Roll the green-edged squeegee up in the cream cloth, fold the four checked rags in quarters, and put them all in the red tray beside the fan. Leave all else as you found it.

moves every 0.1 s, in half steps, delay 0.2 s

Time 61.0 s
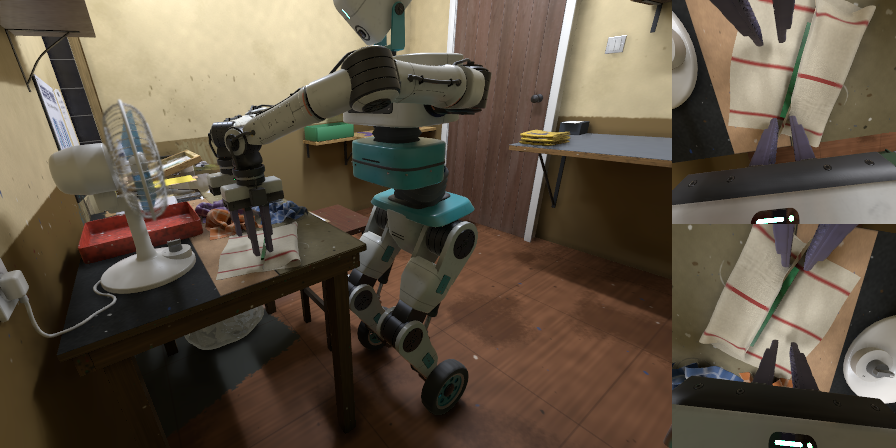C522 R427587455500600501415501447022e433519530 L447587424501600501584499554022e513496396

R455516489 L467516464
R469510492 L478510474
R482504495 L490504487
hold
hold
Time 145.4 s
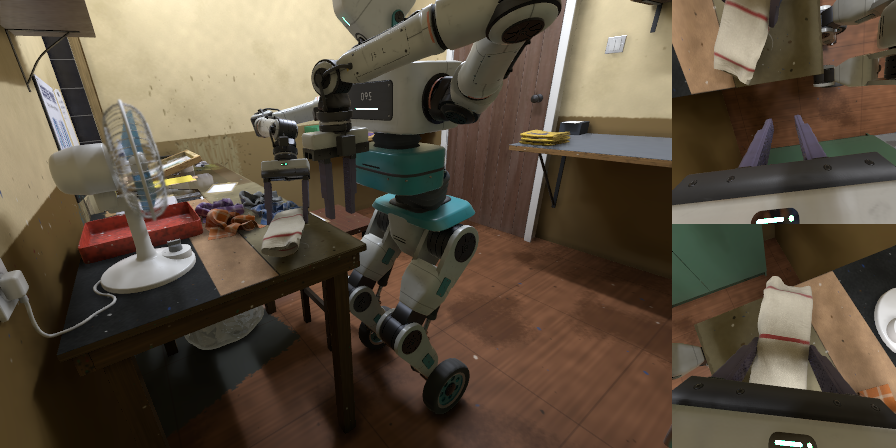C522 R459580454499588452400501502088e431521556 L497561413500600500584500554040e560475376

R434484548500528500500
R430498552500530500500
R430498552500530500500
R430498552500530500500e518488554
R430498554500530500500e519484550
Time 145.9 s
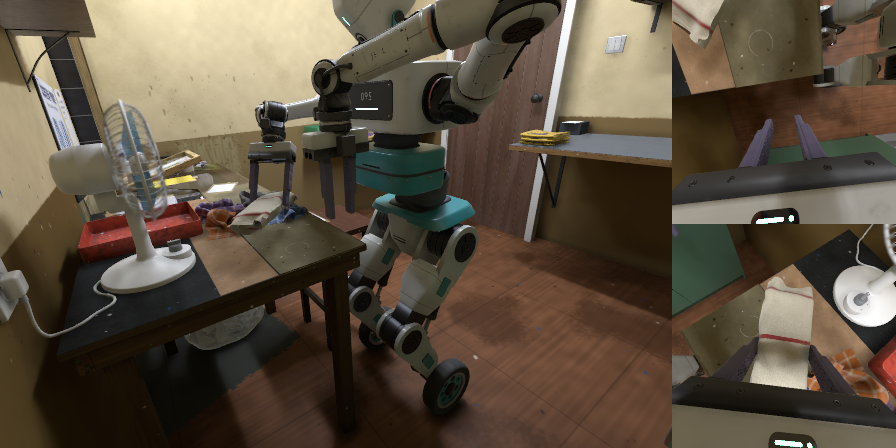C522 R444571466489588453403501525088e433516570 L497561413500600500584500554040e560475376

R430498554500532500500
R430498552502532501500
R430498552502530501500
R430498552499530502500
R427498549499528502500
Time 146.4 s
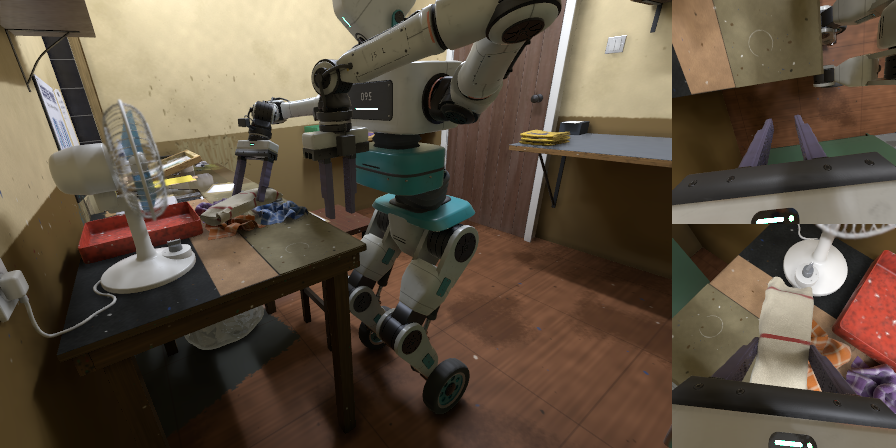C522 R425570480476588459414501552088e438514583 L497561413500600500584500554040e560475376

R425498540500526500500
R420500525500520500500
R414502512500516500500
R412502505501514503500
R412502505501514503500e486500475
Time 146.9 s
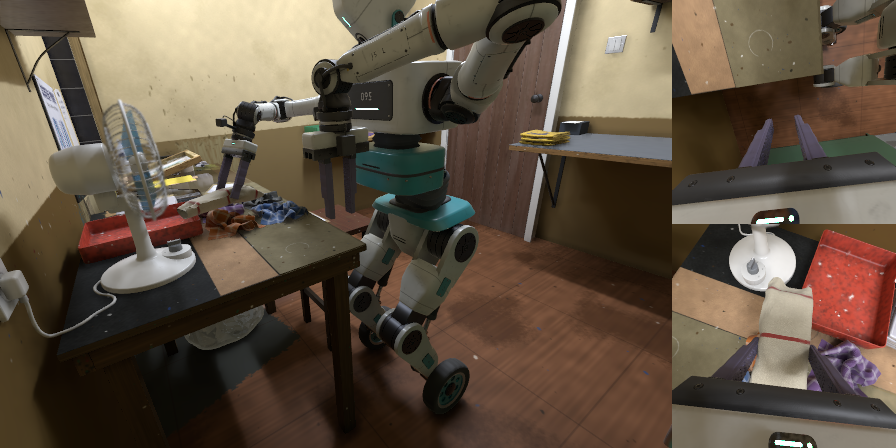C522 R405570492467588466430501571088e441513589 L497561413500600500584500554040e560475376

R412500507499514502500e486494475
R412500507499514502500
R412500505499514502500
R413502503499514502500
R415506493499510502500
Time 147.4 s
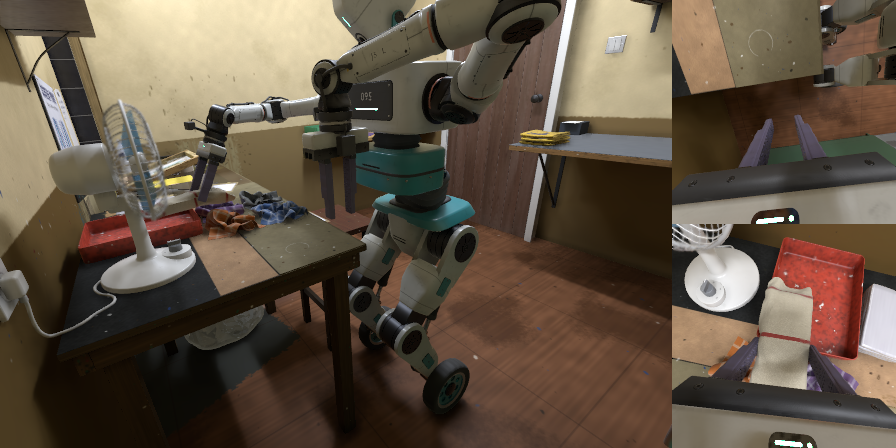C522 R380571494463588471440501580088e437513581 L497561413500600500584500554040e560475376

R419508482499508502500
R422510470
R425512460
R432516459
R442518462
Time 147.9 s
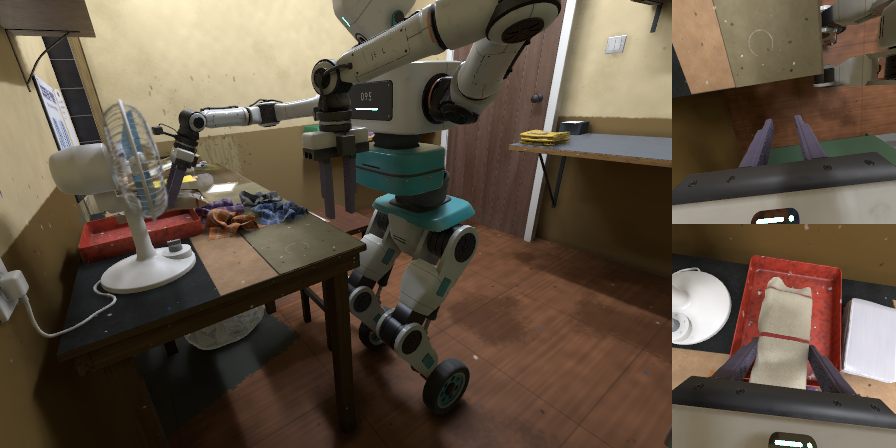C522 R357573491461588474447501585088e432515566 L497561413500600500584500554040e560475376

R467528474
R491538486
R500542494
R503540493e502512494
R507534488
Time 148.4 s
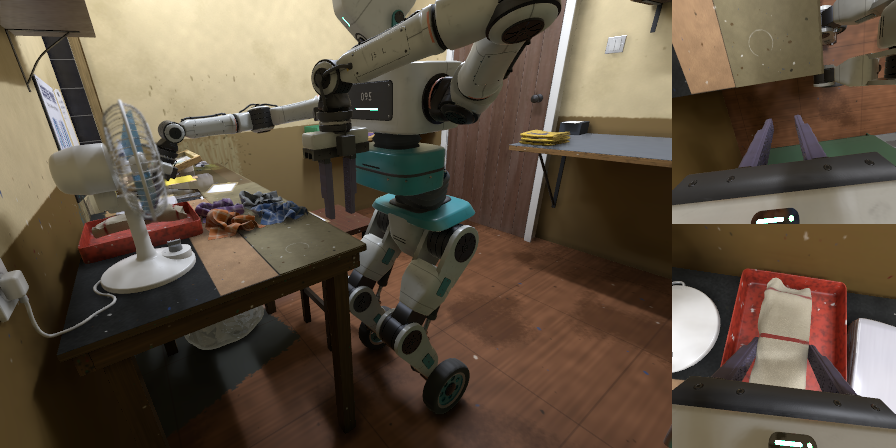C522 R345580483460588475447500585088e430518548 L497561413500600500584500554040e560475376

R511526483
R514520480
R515514478
R512508479
R508504484
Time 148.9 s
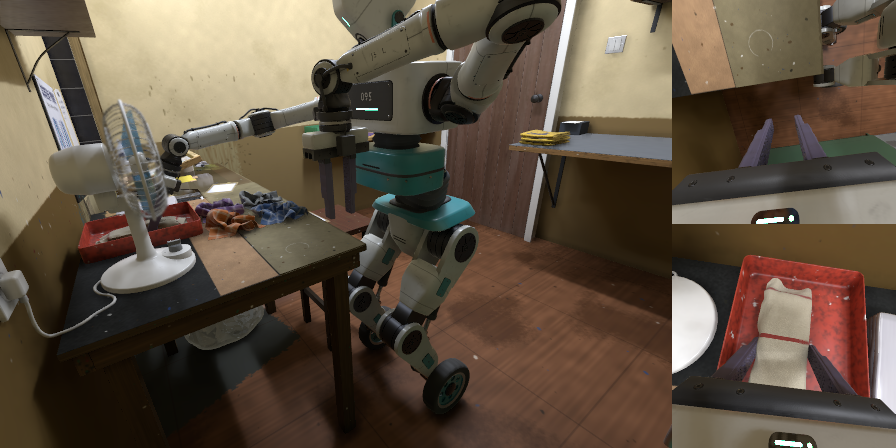C522 R347589480460588474447500585088e431522546 L497561413500600500584500554040e560475376

R505502493
hold
hold
hold
hold
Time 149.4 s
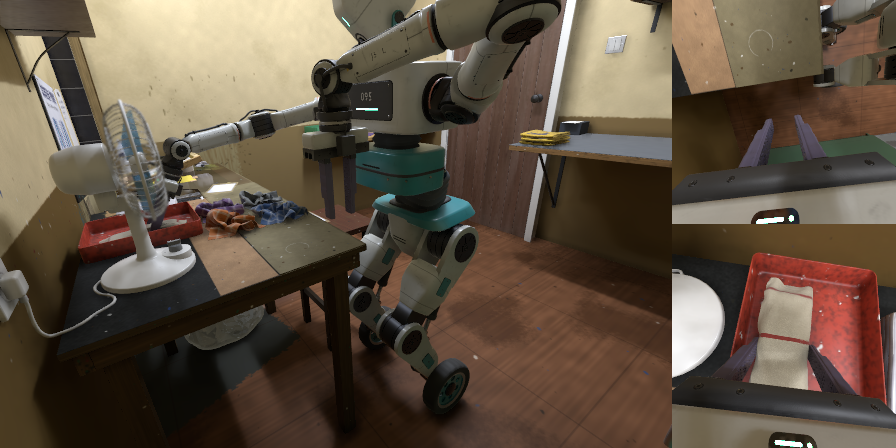C522 R349591476460588474447500585088e431523545 L497561413500600500584500554040e560475376

R500502500
R500504500
R500504500
R500504500
hold
hold
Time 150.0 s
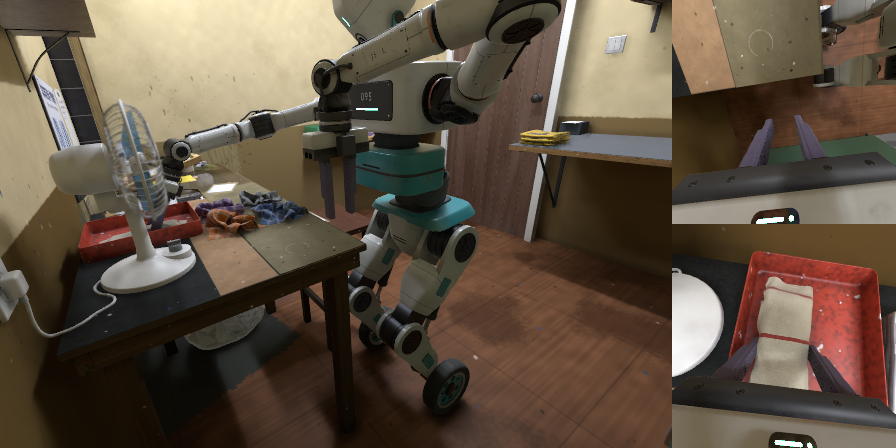C522 R349592476460588474447500585088e431523545 L497561413500600500584500554040e560475376

hold
R500502500500500500514
hold
hold
hold
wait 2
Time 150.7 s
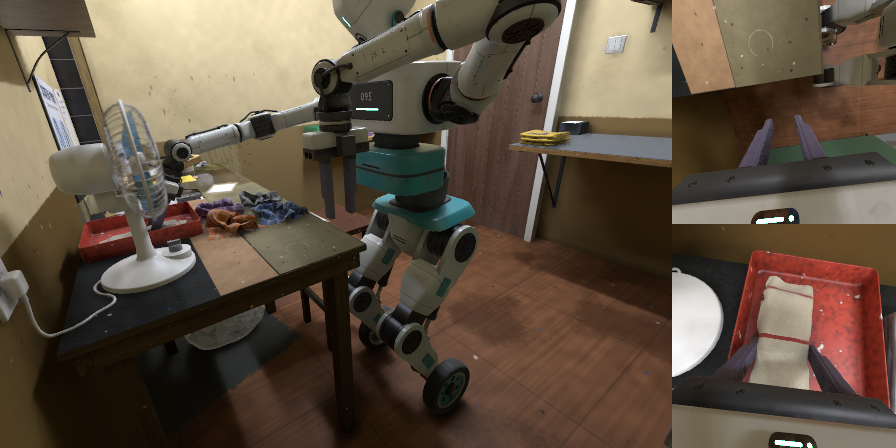C522 R349592476460588474447500585096e431523545 L497561413500600500584500554040e560475376

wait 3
R499500502
hold
R499500504
R499498504
R502490505
R508480507
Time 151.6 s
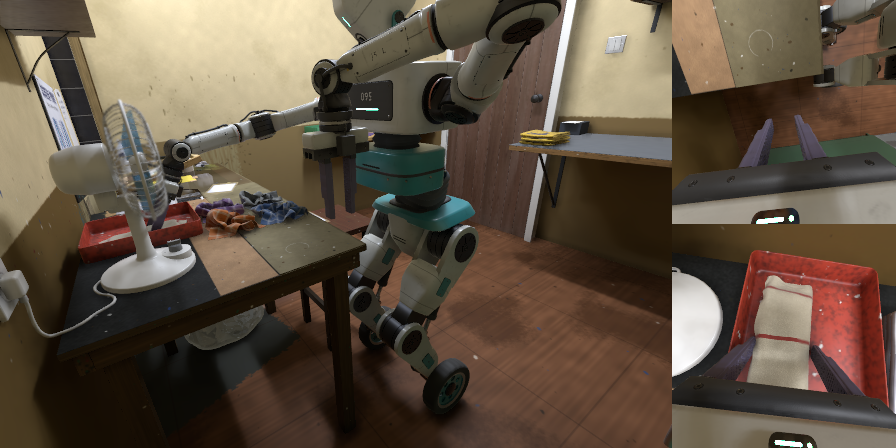C522 R349592477460588474447500585102e431523545 L497561413500600500584500554040e560475376

R510476508
R510476506
R508476507
R510476508
R513472516501500498500
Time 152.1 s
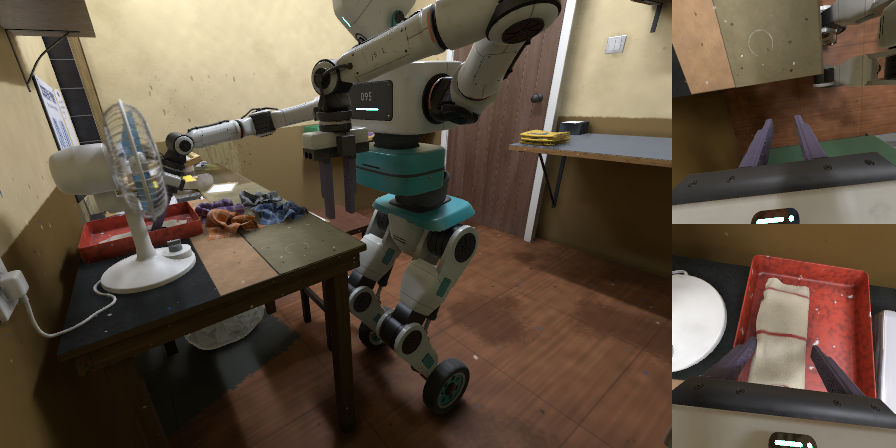C522 R351587479460588474447500585102e431521549 L497561413500600500584500554040e560475376

R517466524503500497500
R521462529504500495500e497472529
R521462529502500494500e500474532
R517470524502500494500
R511480515
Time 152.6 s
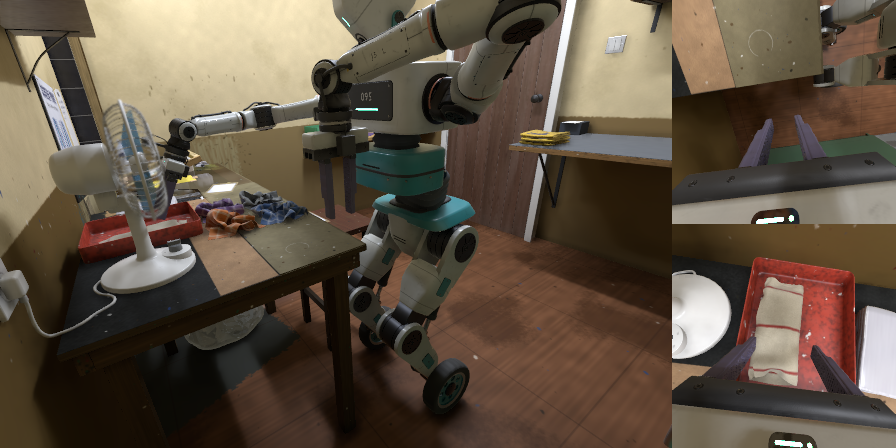C522 R356578484462589476447500585102e430517557 L497561413500600500584500554040e560476376

R505490508
hold
hold
hold
R520496503503500497518
R541492510505500493500
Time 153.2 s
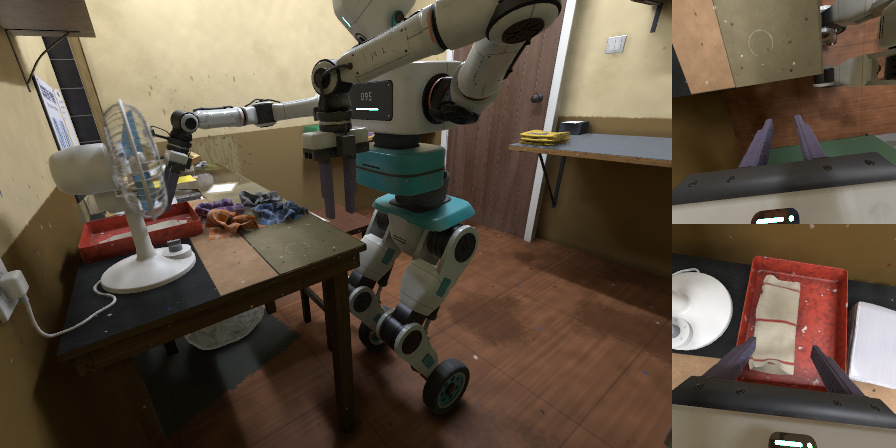C522 R358574488463590477447500585102e431514561 L497561413500600500584500554040e560475376

R563488516506500490500
R578486520507498488500
R585484520507500488500
R585482520508500486500
R585482520509500487500e506482524
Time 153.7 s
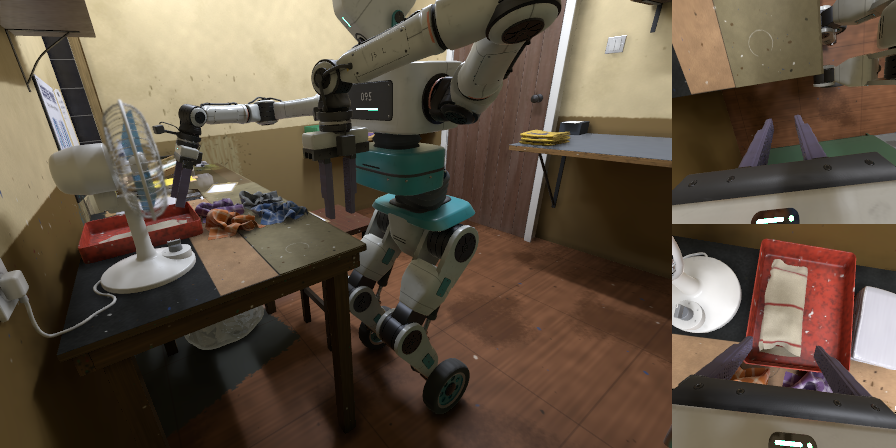C522 R370572490469593480446500584120e432513567 L497561413500600500584500554040e560475376

R585484520509500487500
R586484521508500486500
R586482521508500486500
R585482520508500484500
R585482520508500484500
